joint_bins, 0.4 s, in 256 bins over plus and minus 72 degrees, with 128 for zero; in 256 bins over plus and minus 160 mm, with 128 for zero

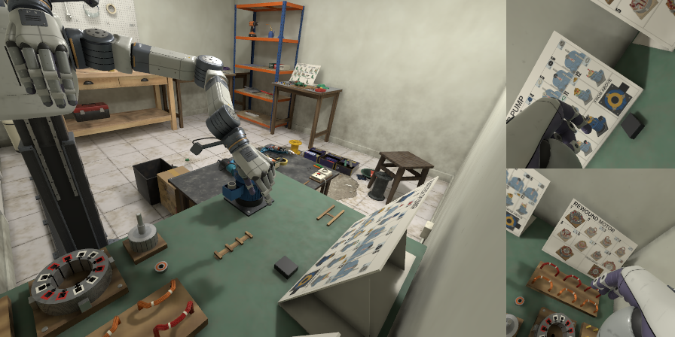R joints 141 -2 -111 103 -80 66 -79, 440 115 429, 0 0 -100, 100 0 0, 96, tips 15 -12 123, 21 106 124, 4 106 125, -13 107 122, -28 104 102. L joints 67 69 -84 92 36 -42 42, 627 468 174, 17 28 -94, -98 4 -17, 41, tips 15 -9 124, 15 -85 125, 6 -44 74, -10 -40 66, -21 -39 59. Torso joints 745. Base. Camera 1022 130 537, -69 54 -48, 59 81 6

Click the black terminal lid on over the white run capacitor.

128 128 128 128 128 128 128 255 128 128 128 128 128 128 128 128 128 128 128 128 128 128 128 119 101 130 98 99 131 142 108 128 128 128 128 128 128 128 128 128 128 128 128 128 128 128 128 128 128 128
